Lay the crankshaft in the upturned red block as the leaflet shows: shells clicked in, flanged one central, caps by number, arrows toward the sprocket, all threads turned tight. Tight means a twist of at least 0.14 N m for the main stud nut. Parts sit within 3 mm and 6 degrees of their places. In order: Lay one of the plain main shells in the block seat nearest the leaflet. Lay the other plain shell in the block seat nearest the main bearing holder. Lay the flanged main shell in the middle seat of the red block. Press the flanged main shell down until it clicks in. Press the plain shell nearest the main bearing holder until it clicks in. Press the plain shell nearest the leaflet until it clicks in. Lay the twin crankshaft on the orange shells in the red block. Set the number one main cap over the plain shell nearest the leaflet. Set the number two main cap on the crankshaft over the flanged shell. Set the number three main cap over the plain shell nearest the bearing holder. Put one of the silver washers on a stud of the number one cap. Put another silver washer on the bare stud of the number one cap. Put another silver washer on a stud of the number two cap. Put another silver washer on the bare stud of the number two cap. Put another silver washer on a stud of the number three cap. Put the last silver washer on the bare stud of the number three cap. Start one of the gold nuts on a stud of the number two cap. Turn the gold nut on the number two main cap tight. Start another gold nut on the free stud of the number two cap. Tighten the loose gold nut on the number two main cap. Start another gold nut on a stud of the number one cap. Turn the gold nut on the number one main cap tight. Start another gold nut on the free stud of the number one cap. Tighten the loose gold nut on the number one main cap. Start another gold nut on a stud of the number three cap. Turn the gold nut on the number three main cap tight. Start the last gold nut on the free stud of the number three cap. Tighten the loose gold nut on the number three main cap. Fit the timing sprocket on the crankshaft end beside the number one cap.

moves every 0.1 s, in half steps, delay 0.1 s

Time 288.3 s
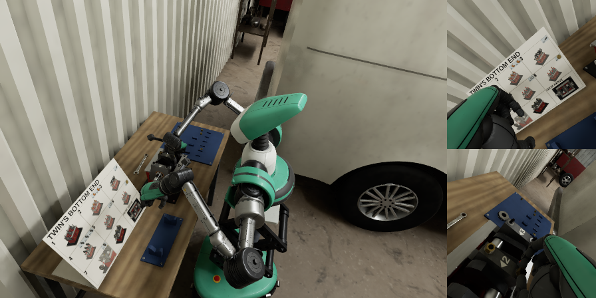C539 R470734507498600500515500599001t516535606i520557609m507545562r490543556l478542551e515658545 L464707413500600500597500476022t515479624i515428625m506457574r490460566l479461560e542692349

R498496501500492496500i500501500
R498496501500488496500t500498500i500502500
R498496501501488497500t500498500i499503500
R499494503501482497500t500497501i499504500
R497490504501446497500t501496500i499508499m500499504r500499504l501498502
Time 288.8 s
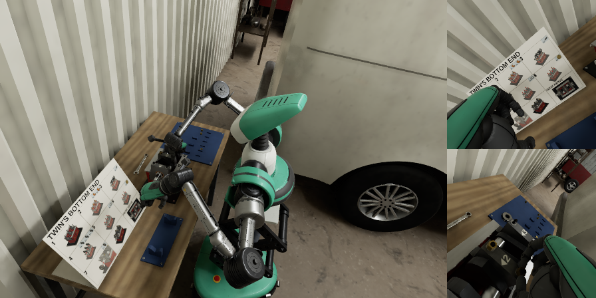C539 R470734507499600500507500600004t516533606i520558609m507545562r490543556l478542551e515658546 L464707413500600500597500476022t515479624i515428625m506457574r490460566l479461560e542692349

R496486506500404496500t501499500i498508499m500499506l500499503e536470547
R494486507501384497500t502500500i498508499r500498507l501498506
R493488508503382496500t501501500i497505499m499500506r500499504l500500504
R499500503503382496500i499499500m499500506l500500502e551504589
R498500501501380497500i500497500r500500502l500500502
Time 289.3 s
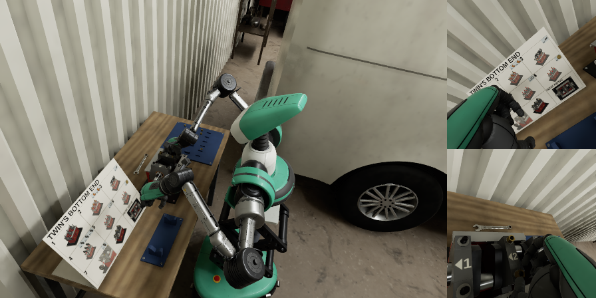C539 R469732508499600500432499574010t517530607i518566608m507544569r490541562l478540556e524654560 L464707413499600500597500476022t515479624i515428625m506457574r490460566l479461560e542692349

R499498498499380498500m500500502e562532599
R502500499500382500500m500500501r500500502
R500504500501394502500r500500502l501500501e546544569
R498508501498408501500m500500501
R497508499498424501500l501500501
